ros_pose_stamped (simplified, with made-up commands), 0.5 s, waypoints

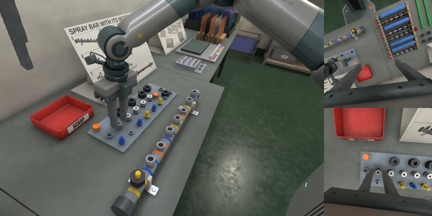R 611 -50 43, 0 0 -100, 12 -99 0, 34. L 594 222 319, 0 0 -100, 0 100 0, 128. Base. Camera 243 244 470, 45 -65 -61, -77 -63 10
right_pose: {position: {x: 0.6112, y: -0.0496, z: 0.0428}, orientation: {x: -0.998, y: -0.059, z: -0.001, w: 0.001}}
right_gripper: {position: 0.0340}
left_pose: {position: {x: 0.5938, y: 0.2218, z: 0.3191}, orientation: {x: 0.000, y: -1.000, z: 0.000, w: 0.001}}
left_gripper: {position: 0.1280}
base: {forward: 0.0000, left: 0.0000, turn_left: 0.000}

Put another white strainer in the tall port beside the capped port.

right_pose: {position: {x: 0.6115, y: -0.0502, z: 0.0374}, orientation: {x: -0.998, y: -0.059, z: -0.001, w: 0.001}}
right_gripper: {position: 0.0000}
left_pose: {position: {x: 0.5939, y: 0.2218, z: 0.3190}, orientation: {x: 0.000, y: -1.000, z: 0.000, w: 0.001}}
